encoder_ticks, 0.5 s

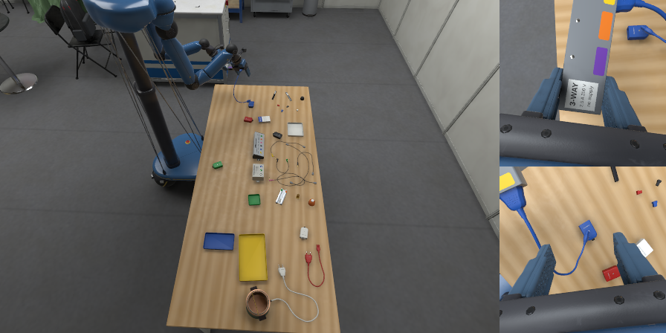R joints -1 6 115 3 -99 146, 531 -195 1081, 38 7 -92, 56 -81 17, 73. L joints -22 -6 112 7 -65 154, 498 17 1029, 57 -35 -74, -68 -71 -18, 49. Torso joints 845. Base. Camera -204 -1678 2206, 28 53 -80, 88 -47 -1
2036,2117,3361,2087,923,3708,73,1792,1980,3321,2125,1314,3805,49,845,0,0,2048

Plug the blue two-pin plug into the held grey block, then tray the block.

2116,2124,3352,2081,927,3710,79,1793,1979,3322,2126,1315,3804,40,845,0,0,2048
